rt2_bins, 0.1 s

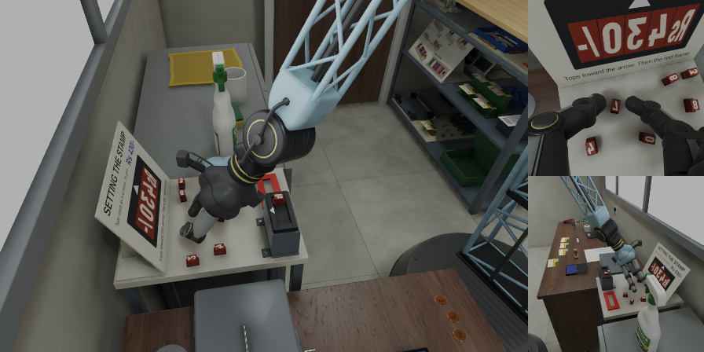R 870 -229 56, 49 -35 -80, -53 -85 4, 24, tips 0 -25 176, 30 124 157, 0 22 178, -30 123 159. Camera 931 253 598, -30 -67 -68, -91 41 -1

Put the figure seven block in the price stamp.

0 128 128 128 128 127 128 214 128 128 128 128 128 128 128 128 128 128 128 128
